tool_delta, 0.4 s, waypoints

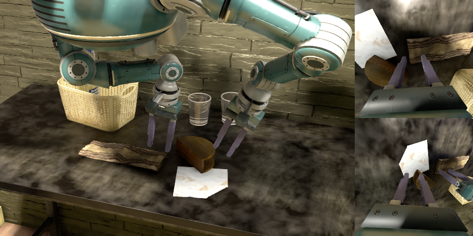R 123 569 962, -33 92 21, -84 -39 38, 28. L -42 620 1061, -12 99 4, -94 -13 32, 40. Camera 682, 1 45 89, 100 -1 0

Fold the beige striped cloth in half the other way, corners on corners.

R500500500 L500492543500500500495
